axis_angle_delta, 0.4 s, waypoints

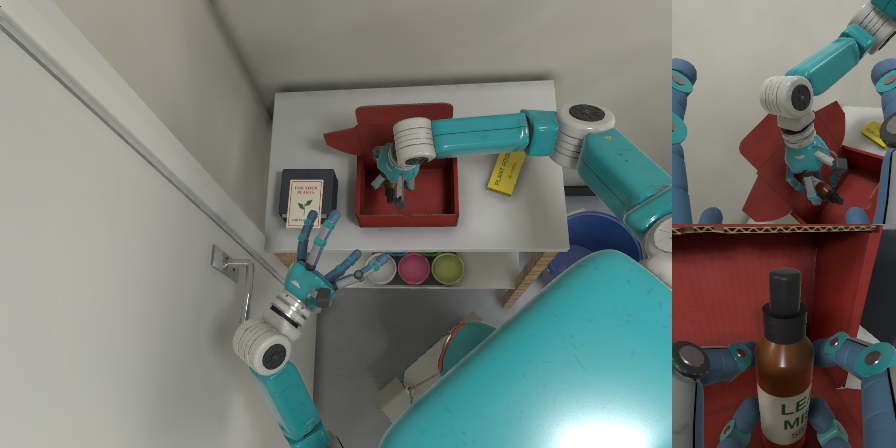R 513 -146 127, 27 9 -96, 96 4 28, 42, tips 0 -27 122, 28 0 122, 0 28 123, -28 0 123. L 387 39 372, 24 -97 -5, -95 -24 18, 126, tips 0 73 123, 73 0 123, 0 -73 123, -73 0 123. Base. Camera 113 121 1228, 33 -9 -94, -62 -77 -14

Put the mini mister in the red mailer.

right position: -1.2 0.4 -1.3; rotation: 0.73 -0.40 -0.55 0.2; gripper: 2.7; thumb: 0.0 0.8 -0.3; index: -1.1 0.0 -0.4; middle: -0.1 -1.2 -0.4; ring: 1.2 0.0 -0.4
left position: 0.1 0.1 0.0
base: 0.0 0.0 0.0
